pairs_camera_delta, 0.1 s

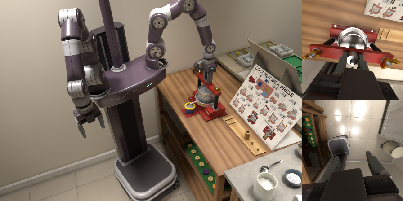R -255 128 1056, 11 78 62, -82 42 -38, 78. L 344 -128 1459, 11 77 63, 27 58 -77, 33. Base. Camera 1831, -11 -77 -63

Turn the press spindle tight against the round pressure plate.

R: position x=+0 y=+0 z=+0 | L: position x=+0 y=+0 z=+0 rotation rx=+0.9 ry=+6.3 rz=+5.1 grip=-33 | base forward=+0 left=+0 turn_left=+0.0
